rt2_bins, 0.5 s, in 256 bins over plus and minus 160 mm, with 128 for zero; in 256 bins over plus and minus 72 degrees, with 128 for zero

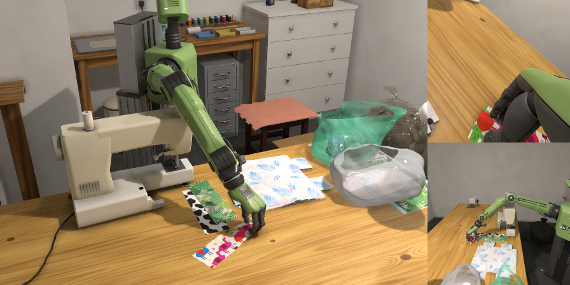R 601 -548 795, 4 6 -100, 93 -37 1, 22, tips 15 18 125, 21 53 126, 4 58 125, -12 55 122. Camera 937 -1597 1649, -36 81 -46, 92 40 -1

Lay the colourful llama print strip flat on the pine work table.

0 128 128 128 128 128 128 218 128 128 128 128 125 127 128 123 128 128 124 127
